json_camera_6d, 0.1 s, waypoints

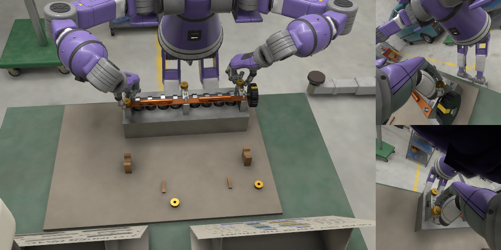R -191 -77 1178, 0 66 75, 35 -71 62, 29, tips 15 25 125, 24 69 126, 7 68 126, -10 40 66. L 175 -146 1247, -2 65 76, 86 39 -32, 19, tips 15 -31 124, 24 -66 125, 6 -65 125, -10 -40 62. Base. Camera 1001, 1 -65 -76
{"right": {"position": [-0.191, -0.077, 1.178], "rotation": [-0.938, -0.263, 0.225, 0.346, -0.707, 0.617], "gripper": 0.029, "thumb": [0.015, 0.025, 0.125], "index": [0.024, 0.069, 0.126], "middle": [0.007, 0.068, 0.126], "ring": [-0.010, 0.040, 0.066]}, "left": {"position": [0.175, -0.146, 1.247], "rotation": [0.503, -0.651, 0.568, 0.864, 0.392, -0.316], "gripper": 0.019, "thumb": [0.015, -0.031, 0.124], "index": [0.024, -0.066, 0.125], "middle": [0.006, -0.065, 0.125], "ring": [-0.010, -0.040, 0.062]}, "base": [0.000, 0.000, 0.000]}

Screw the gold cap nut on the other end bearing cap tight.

{"right": {"position": [-0.191, -0.076, 1.178], "rotation": [-0.993, 0.083, -0.084, -0.118, -0.751, 0.649], "gripper": 0.018, "thumb": [0.015, 0.030, 0.125], "index": [0.023, 0.063, 0.126], "middle": [0.007, 0.062, 0.126], "ring": [-0.010, 0.040, 0.066]}, "left": {"position": [0.175, -0.147, 1.247], "rotation": [0.864, -0.375, 0.337, 0.504, 0.662, -0.554], "gripper": 0.004, "thumb": [0.016, -0.039, 0.121], "index": [0.023, -0.059, 0.124], "middle": [0.006, -0.060, 0.124], "ring": [-0.010, -0.040, 0.061]}, "base": [0.000, 0.000, 0.001]}
